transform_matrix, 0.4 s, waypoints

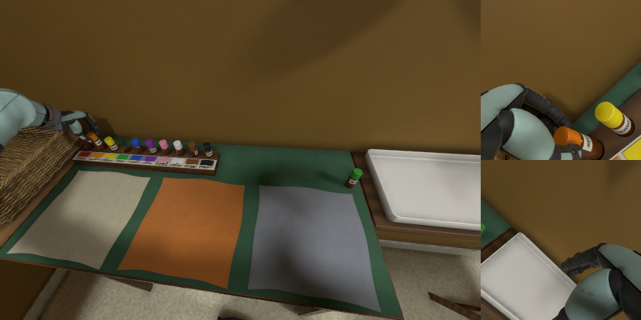R 422 -367 258, 0 0 -100, 100 0 0, 81, tips 13 -10 103, 18 89 104, 3 90 105. L 565 581 84, 4 2 -100, -99 -13 -4, 15, tips 13 -24 104, 18 -52 105, 4 -52 105. Base. Head 12 34. Camera 214 18 469, 63 17 -76, 19 -98 -5
right matrix: 0.000 1.000 -0.002 0.422 1.000 0.000 0.001 -0.367 0.001 -0.002 -1.000 0.258; gripper: 0.081; thumb: 0.013 -0.010 0.103; index: 0.018 0.089 0.104; middle: 0.003 0.090 0.105
left matrix: 0.134 -0.990 0.039 0.565 -0.991 -0.133 0.016 0.581 -0.010 -0.041 -0.999 0.084; gripper: 0.015; thumb: 0.013 -0.024 0.104; index: 0.018 -0.052 0.105; middle: 0.004 -0.052 0.105
base: 0.000 0.000 0.000
head: 0.202 0.599

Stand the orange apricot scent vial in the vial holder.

right matrix: 0.000 1.000 -0.001 0.422 1.000 0.000 0.001 -0.368 0.001 -0.001 -1.000 0.258
left matrix: 0.134 -0.990 0.038 0.564 -0.991 -0.133 0.016 0.582 -0.011 -0.040 -0.999 0.074; gripper: 0.000; thumb: 0.013 -0.034 0.102; index: 0.017 -0.046 0.103; middle: 0.004 -0.048 0.103
base: 0.000 0.000 -0.001
